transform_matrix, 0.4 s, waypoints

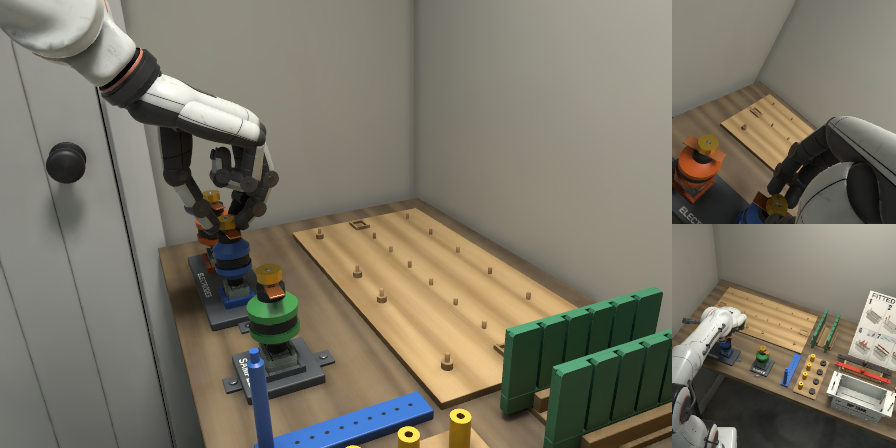R 512 -52 985, 6 5 -100, 97 -24 5, 17, tips 19 48 176, 35 87 178, 8 85 178, -15 61 80, -31 60 72. Camera 155 -610 1228, 65 66 -38, 69 -72 -5
matrix: 0.233 0.971 0.059 0.512 0.970 -0.236 0.053 -0.052 0.066 0.045 -0.997 0.985; gripper: 0.017; thumb: 0.019 0.048 0.176; index: 0.035 0.087 0.178; middle: 0.008 0.085 0.178; ring: -0.015 0.061 0.080; little: -0.031 0.060 0.072

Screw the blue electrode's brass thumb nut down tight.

matrix: 0.009 0.999 0.045 0.513 0.998 -0.012 0.069 -0.054 0.069 0.044 -0.997 0.986; gripper: 0.029; thumb: 0.020 0.040 0.176; index: 0.034 0.095 0.178; middle: 0.008 0.093 0.178; ring: -0.015 0.061 0.082; little: -0.031 0.059 0.074
